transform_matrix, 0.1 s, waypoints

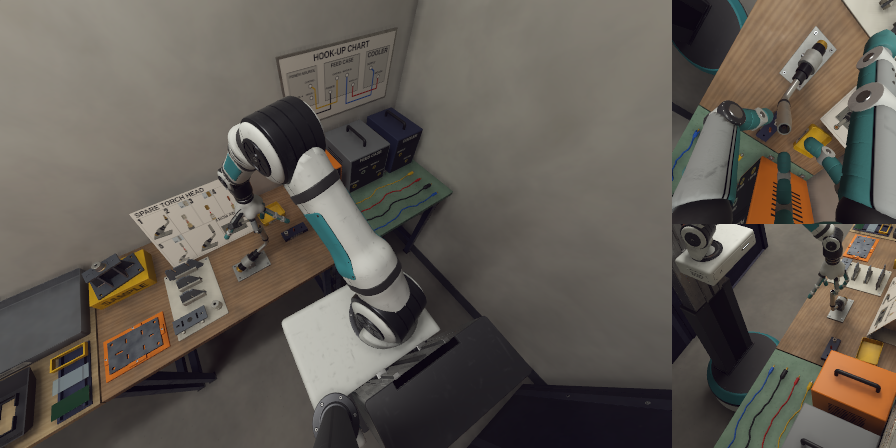R 585 181 276, 0 1 -100, 98 -17 0, 53, tips 0 -34 146, 112 -36 130, 20 28 147, -20 27 146, -112 -36 130. Base. Camera 5 154 1006, 49 -27 -83, -48 -88 0
matrix: 0.174 0.985 -0.002 0.585 0.985 -0.174 0.009 0.181 0.008 -0.003 -1.000 0.276; gripper: 0.053; thumb: 0.000 -0.034 0.146; index: 0.112 -0.036 0.130; middle: 0.020 0.028 0.147; ring: -0.020 0.027 0.146; little: -0.112 -0.036 0.130
base: 0.000 0.000 0.000

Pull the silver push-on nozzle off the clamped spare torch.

matrix: 0.177 0.984 0.004 0.585 0.984 -0.177 0.010 0.181 0.011 0.002 -1.000 0.267; gripper: 0.046; thumb: 0.000 -0.030 0.146; index: 0.114 -0.037 0.129; middle: 0.018 0.024 0.147; ring: -0.017 0.024 0.146; little: -0.114 -0.037 0.129
